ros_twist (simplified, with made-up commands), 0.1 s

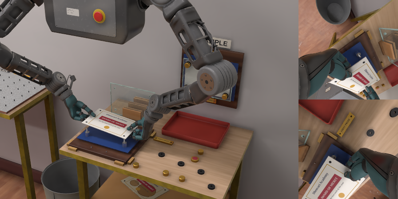R 82 -85 80, 2 93 -37, -4 -37 -93, 0, tips 15 39 124, 24 54 125, 6 54 125, -10 41 59. L 89 104 98, -1 -99 -17, -1 -17 99, 0, tips 15 -42 124, 24 -55 125, 7 -54 125, -10 -43 55. Base. Camera -1231 -764 1025, 80 36 -47, 42 -91 1

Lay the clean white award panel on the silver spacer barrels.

right_twist: {linear: {x: -0.001, y: -0.004, z: 0.005}, angular: {x: -0.17, y: 0.01, z: -0.02}}
right_gripper: {position: 0.000}
right_thumb: {thumb_x: 0.000, thumb_y: 0.000, thumb_z: 0.000}
right_index: {index_x: 0.000, index_y: 0.000, index_z: 0.000}
right_middle: {middle_x: 0.000, middle_y: 0.000, middle_z: 0.000}
right_ring: {ring_x: 0.000, ring_y: 0.000, ring_z: 0.000}
left_twist: {linear: {x: 0.003, y: -0.001, z: -0.016}, angular: {x: 0.44, y: -0.02, z: 0.00}}
left_gripper: {position: 0.000}
left_thumb: {thumb_x: -0.001, thumb_y: 0.011, thumb_z: 0.001}
left_index: {index_x: 0.000, index_y: 0.000, index_z: 0.000}
left_middle: {middle_x: 0.000, middle_y: 0.000, middle_z: 0.000}
left_ring: {ring_x: 0.000, ring_y: 0.000, ring_z: 0.000}
cmd_vel: {linear: {x: 0.000, y: 0.000}, angular: {z: 0.00}}
